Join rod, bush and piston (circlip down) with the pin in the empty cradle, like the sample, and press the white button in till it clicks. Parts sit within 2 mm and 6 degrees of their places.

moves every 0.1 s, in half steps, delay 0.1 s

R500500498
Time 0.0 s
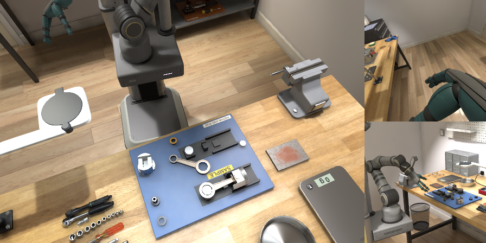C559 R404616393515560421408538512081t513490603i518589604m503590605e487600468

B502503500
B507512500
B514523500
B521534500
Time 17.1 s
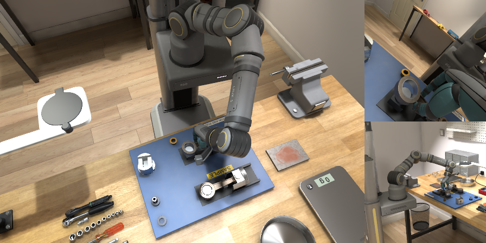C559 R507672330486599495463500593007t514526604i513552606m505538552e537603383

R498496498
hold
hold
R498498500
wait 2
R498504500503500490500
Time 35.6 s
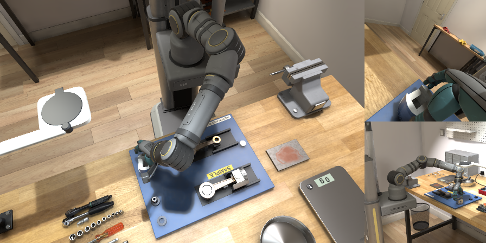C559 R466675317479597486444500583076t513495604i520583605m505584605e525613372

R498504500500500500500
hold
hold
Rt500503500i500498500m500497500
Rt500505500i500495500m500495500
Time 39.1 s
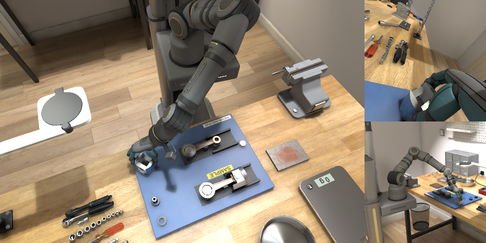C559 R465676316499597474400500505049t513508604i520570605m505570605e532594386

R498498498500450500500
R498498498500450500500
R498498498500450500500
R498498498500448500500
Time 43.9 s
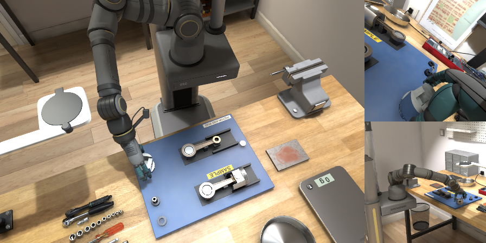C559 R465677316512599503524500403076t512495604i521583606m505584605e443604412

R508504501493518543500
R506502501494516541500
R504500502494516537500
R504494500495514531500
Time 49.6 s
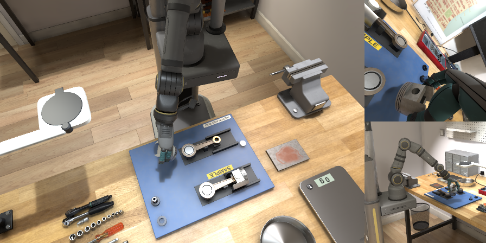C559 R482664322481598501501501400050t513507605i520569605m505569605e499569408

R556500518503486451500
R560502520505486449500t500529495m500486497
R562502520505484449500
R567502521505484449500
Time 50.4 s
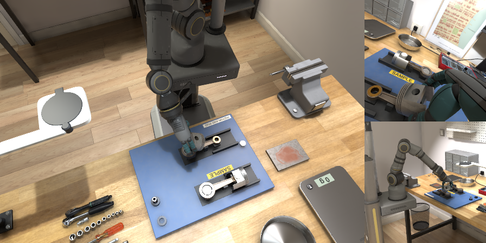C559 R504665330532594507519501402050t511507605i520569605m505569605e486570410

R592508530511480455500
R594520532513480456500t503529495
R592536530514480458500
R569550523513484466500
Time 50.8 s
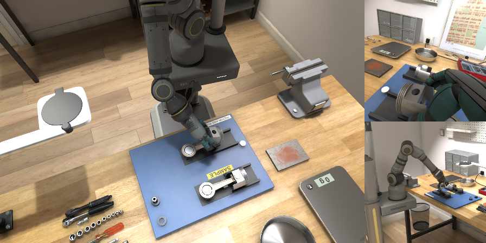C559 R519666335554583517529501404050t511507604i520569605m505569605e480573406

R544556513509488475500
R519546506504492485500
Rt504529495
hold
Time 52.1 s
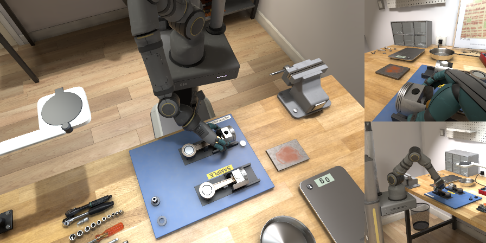C559 R529676338565571527538500407050t512507605i520569605m505569605e471583395

R500504496
R497508494502500496500
R495512494502500496500
R493510495502500496500
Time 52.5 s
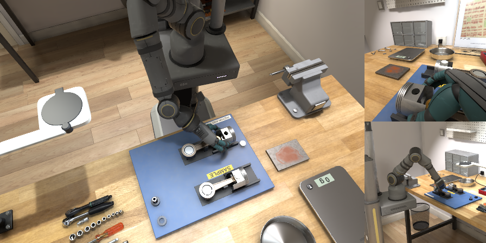C559 R528677338566570527538501407050t512507605i520569605m505569605e471584395

R491508495502500496500
R487504493502500496500
R485502494501500494500
R485502494
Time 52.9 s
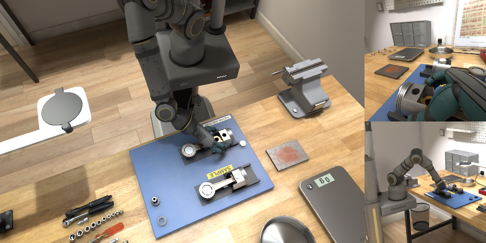C559 R527678337568568528538500407050t512507605i520569605m505569605e469586393

R483500494502500496500
R485500494
R485498494502500498500
R485498494
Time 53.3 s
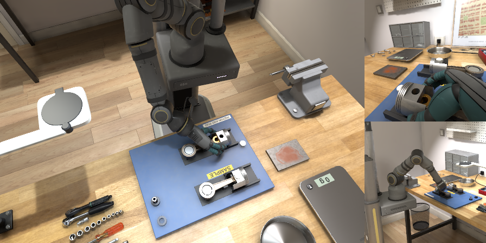C559 R525678336569566528538500407050t513507605i520569605m505569605e468587393

R485498494
R485500494
R485500494
hold
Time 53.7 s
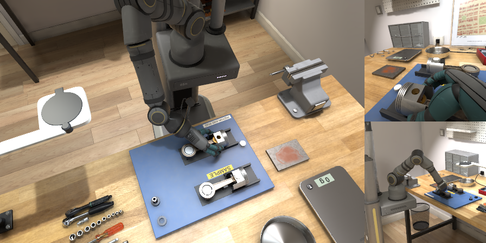C559 R522678335569566529538500407050t513507605i520569605m505569605e467588392

hold
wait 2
Rt501518498i499491499m500491498
Rt500503500i500498500m500498500
Rt500499500i500501500m500501500
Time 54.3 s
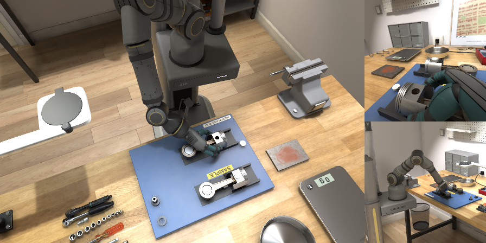C559 R521678335569566529538500407050t513507605i520569605m505569605e467588392

Rt500499500i500502500m500502500
Rt500499500i500502500m500502500
Rt501498500i500503500m500502500
Rt501494500i500507500m500507500
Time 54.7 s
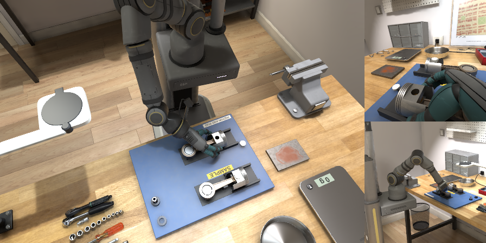C559 R521678335569566529538500407055t512504604i520571605m505571605e467588392

Ri500508500m500508500
hold
Rt500499500i500502500
hold
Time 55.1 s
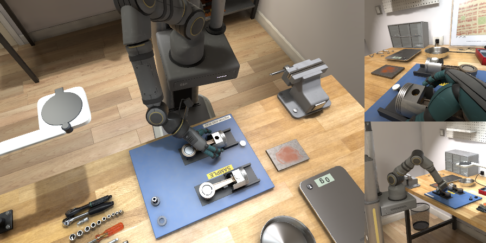C559 R521678335569566529538500407068t513498604i520579605m505578605e467588392

Rt500501500
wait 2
R500468500498504504500t500504500i500496500m500496500
R500434500495508509500t500510500i500490500m500490500
R502396502488514517500t500512500i500489500m500488500
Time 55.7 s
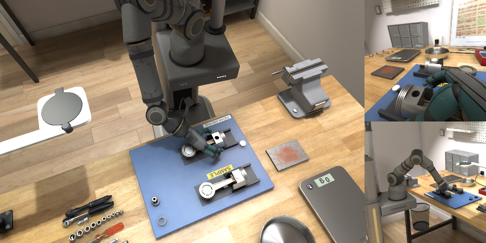C559 R521676335569567528537500407063t513501605i520577606m505577605e468587393

R502376504484520524500t500511500i500489500m500488500
R500366502481524532500t500511500i500490500
R493370495480526534500t500503500i500495500m500495500
R471392473480528536500t500503500i500496500m500496500
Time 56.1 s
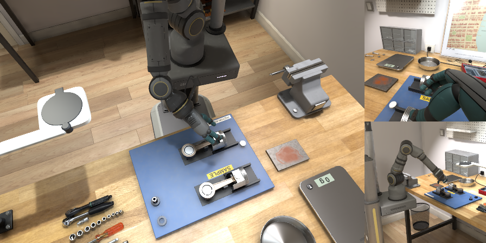C559 R521659335563576516528497404039t513513605i520565606m505564605e482572408

R448422449482528538500t500499500i500499500m500499500
R424460426486528538500t500507499i499495499m500497499
R410490413488526537500t500502500i500499500m501499500
R403510406492524535500t500505499i500497499m500497499
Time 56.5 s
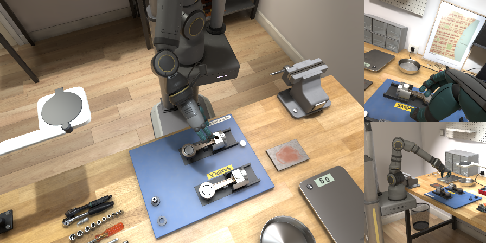C559 R512645326544590498512491401030t513518604i520559605m505560605e496566419

R401518402496524535500t499500500i500501500m500501500
R399522400499522532500m500501500
R399524400503522530500
R399524398507520525500t500499500
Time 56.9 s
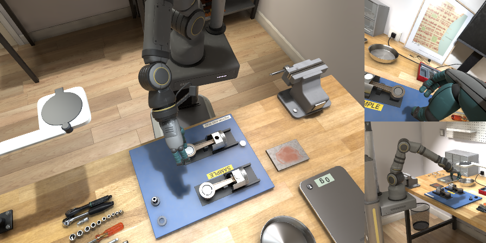C559 R495648310526596491501491400029t513519604i520560605m505560605e488569411

R399528400510520523500
R403540406512518519500
R415556417512518517500
R437568440511514513500
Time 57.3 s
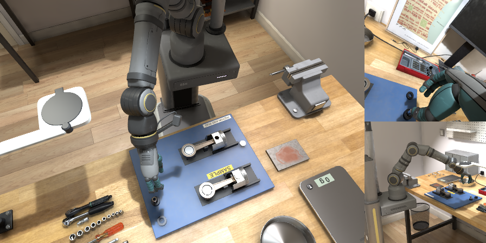C559 R479652294514599495492496400030t512518604i520560605m505561605e485576396

R464572464509510509500
R482554484
R493532495502504504500
R498512498
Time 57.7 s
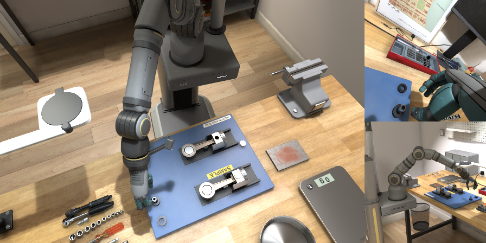C559 R473662288509600499486500401030t512518604i520560605m505561605e485585386

hold
hold
hold
R504520500
R506540499
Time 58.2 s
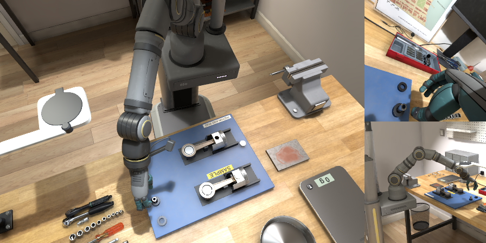C559 R472663288508600499485500401030t512518604i520560605m505561605e485585385

R508560499
R508568499
R506564501
R504552500
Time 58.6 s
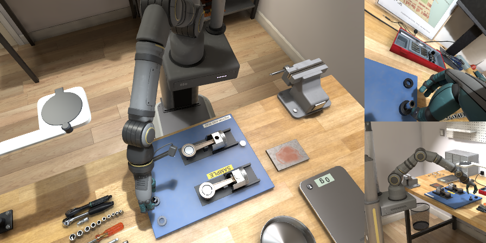C559 R474673288508600499485500401030t512518604i520560605m505561605e485588383

R502532500
R500516500
hold
hold
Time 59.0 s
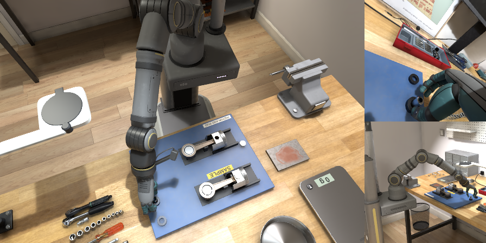C559 R474678288508600499485500401030t512518604i520560605m505561605e484591381

hold
Rt500502500i500498500m500498500
Rt500504500i500496500m500496500
Rt500504500i500496500m500496500
Rt500504500i500496500m500496500
Rt500503500i500496500m500496500
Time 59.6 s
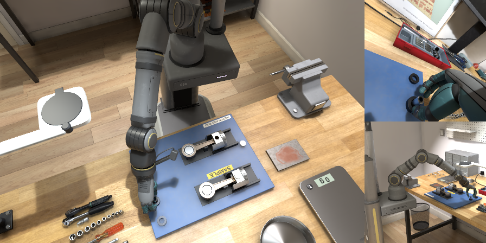C559 R474678288508600499485500401025t513520604i520557605m505558605e484591381

Rt500503500i500496500m500496500
Rt500503500i500496500m500496500
Rt500503500i500496500m500496500
Rt500504500i500496500m500496500
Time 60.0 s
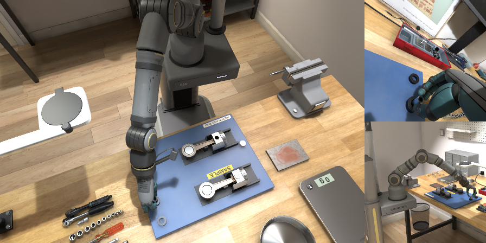C559 R474678288508600499485500401016t513524604i520553605m505553605e484591381

Rt500504500i500495500m500496500
Rt500500501i500495500m500495500
Rt500499500i500501500m500495500
Ri500501499m500495500
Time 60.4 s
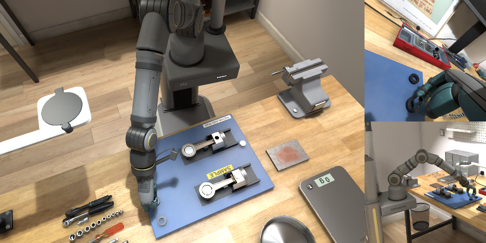C559 R474678288508600499485500401009t513526605i520548606m505548605e484591381

Rt501507498i499497499m500500499
Rt501512497i499494498m500499498
Rt500509498i499495499m500500499
R502496500t500509498i499494499m500497499
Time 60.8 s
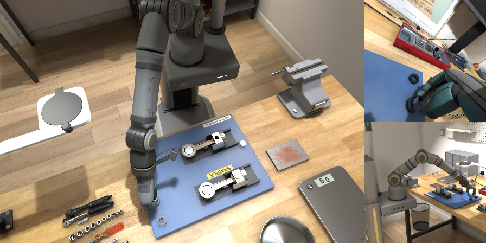C559 R474678288508600499485500401007t513527604i520548605m505546605e484591381

R507480505500498500500t501509497i499493498
R518462516500494500500t501510497m499496498
R540454540500488500500t502510497i498493497
R565456563500482500500
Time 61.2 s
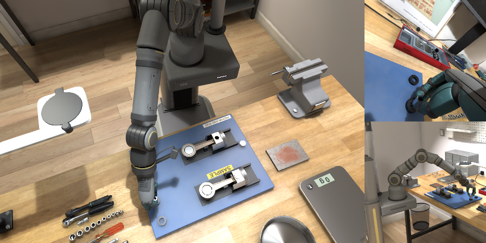C559 R475676289508600499486500401007t512528604i521548606m505547605e484589382

R581462580500478502500m500496498
R592466589500474504500t502512496i499492497
R596468592500470504500t502513496i499491497m500496498
R598470594500468504500t502514496i498491497m500495498
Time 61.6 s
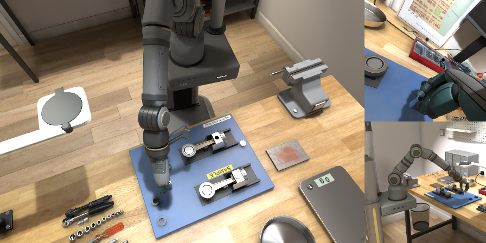C559 R485670298508600499496499400006t512528604i520548606m505546605e487579392

R597470594502468502500
R597470596502468502500t502513496
R597468594502468502500i497490496
R597470594500468504500
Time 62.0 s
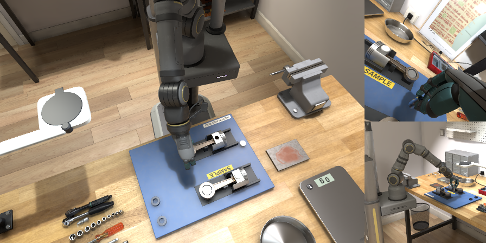C559 R502664316506600500515499401005t512529604i521548606m505546605e490571404

R594474593500470504500
R587484585500474502500
R567508565500480502500
R542528540502486500500
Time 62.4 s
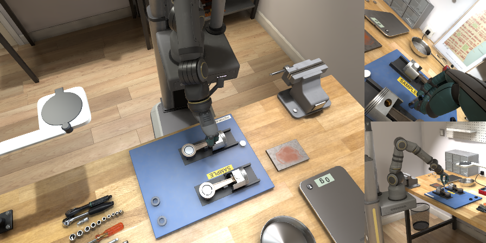C559 R518660331503600501531500405005t512529604i520548606m505545605e497567417

R520528520
R507518507
hold
hold
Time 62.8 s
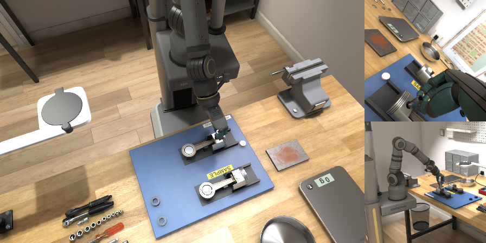C559 R523663336503600501537500407005t512529604i520548606m505545605e498567418

hold
hold
R498502498
R498506498500500496500
R498512496499500494500t503512496i498489496m500496498
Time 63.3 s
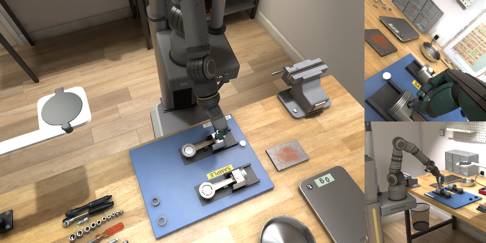C559 R523664336503600502537500407005t512529604i520548606m505545605e498567417

R496514496499500494500
R498516498497500494500
R498516500497500492500
R500514500
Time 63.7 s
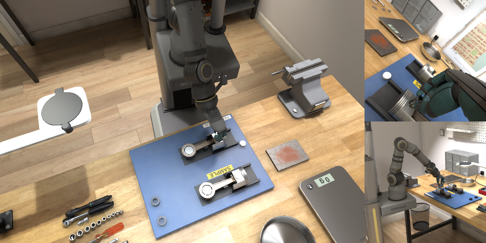C559 R523666336507600501537498407005t513529604i520548606m505545605e495567415

R500512498499500494500
R500512498
R498512498
R500512500
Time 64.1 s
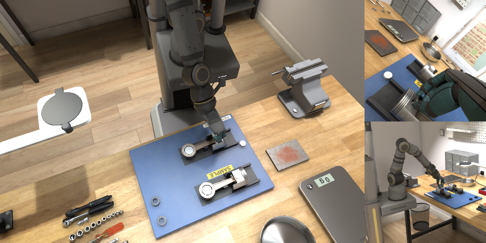C559 R523669336510600500537497407005t513529604i520548606m505545605e489569413

hold
R500506498
hold
hold
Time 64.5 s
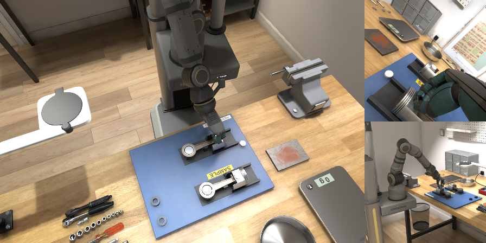C559 R523670336510600500537497407005t513529604i520548606m505545605e486570411

Rt501512496i497488495m500497498
hold
hold
hold
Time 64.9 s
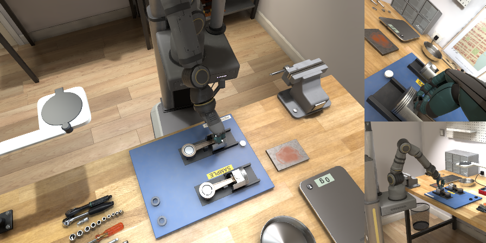C559 R523670336510600500537497407005t513528605i520548606m505545604e486570411

R498500498
hold
hold
Rt501507498i499494498m500499499
Rt501500500i500500501m499500500
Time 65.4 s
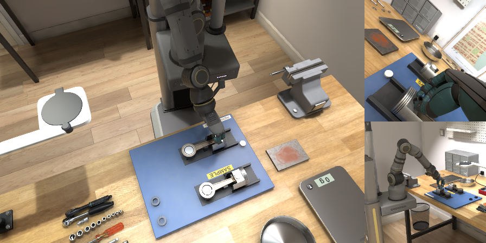C559 R523670336510600500537497407006t512528605i520548606m505545604e486570411

Rt500499500i500501500m500501500
Rt500498500i500501499m500502500
Rt500498500i499502499m501503500
Rt500498500i499503500m500503500
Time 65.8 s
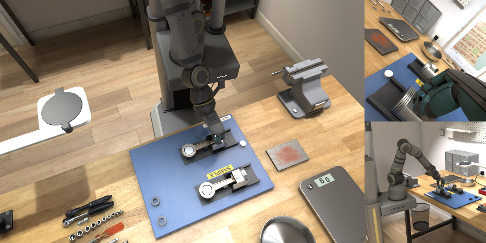C559 R523670336510600500537497407009t513527605i520549606m505546604e486570411

Rt500496500i500505500m500506501
Rt500499500m500506501
hold
hold
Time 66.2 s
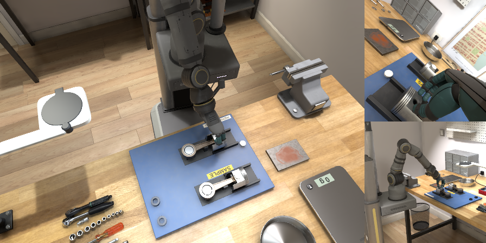C559 R523670336510600500537497407017t513523605i520554606m505552605e486570411

R500492500m500501500
R500472500e549484525
R500454498e571478543
R502438498
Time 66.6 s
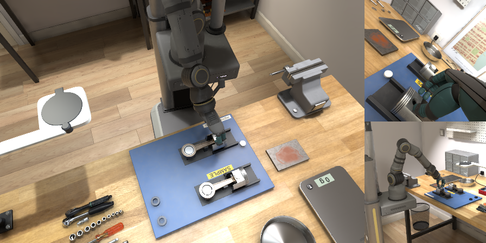C559 R523669336510600501537497407018t513524605i520555606m505554605e488569412

R500444498
R500464500
hold
hold
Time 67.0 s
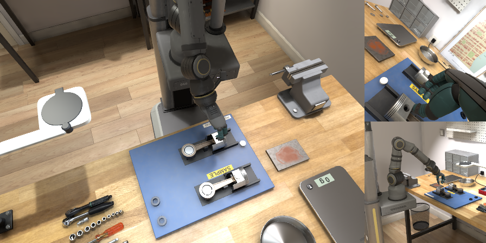C559 R523660336510600500537496407018t513524605i520555606m505555605e499566420

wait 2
Rt500499500i500501500
Rt500492501i500510502m499494495
Rt500480501i498522501m499484480
Rt500471500i495528499m500483467
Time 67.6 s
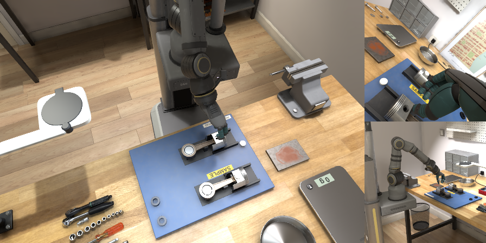C559 R523660336510600500537497407021t513522605i520558606m505553604e499566420

Rt500474497i494523496m501491470
Rt500483497m501497480
Ri497505498
Rm500499495
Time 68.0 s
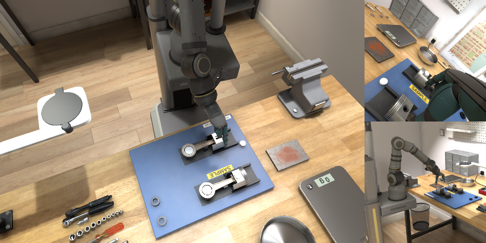C559 R523660336510600500537497407054t513495604i515586605m505537571e499566420

Rm500501497
Rt500505501i500498500
R512504495503498494500t500512501i500492501
R525510491506494485500t500516501i500488501
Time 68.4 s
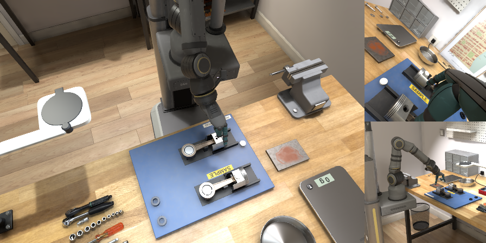C559 R523660336510600500537497407059t513491603i513588604m505537563e499566420

R539520488514490476500t500513501i500490500
R547528485517488468500t500512500
R550536483522486463500t500512500i500493499
R550538483522486461500t500504500i500491500
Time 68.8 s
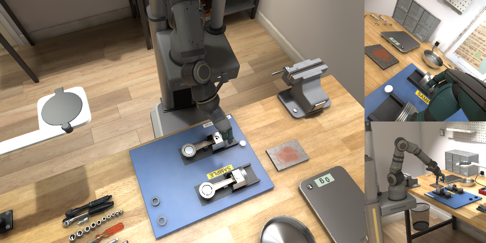C559 R529662334520598507541498409035t513508605i513573606m505537563e492568413

R551538485520486466500t500503500i500490500
R547536487517488472500t500502500i500495500
R533526490i500497500
Ri500496499m500500499
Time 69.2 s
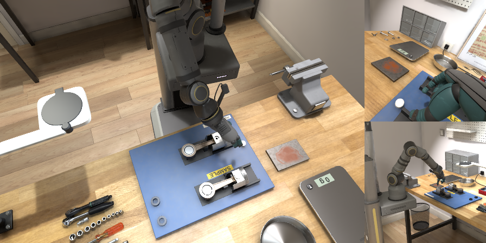C559 R537668332538590520548500412024t513514605i513564606m505537563e482576399

Rt500506499i500492499m500500498
Rt500502500i499500500m500499500
R500500498i500502500
Rm500500501
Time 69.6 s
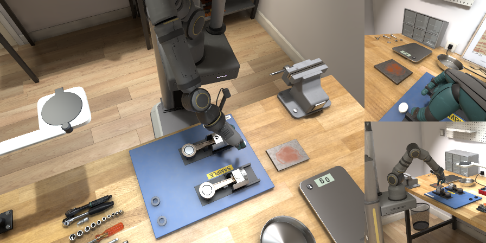C559 R540670332540589523549500413017t513518604i513559605m505537562e480578396

R504506502t500499500
R513522507i500501500
R521538512
R528554515
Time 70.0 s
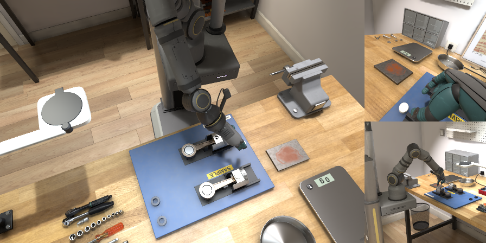C559 R541671332541589523549500413020t513517605i513562605m505537563e480579395

R528558517
R524554514
R515542508
R509524505
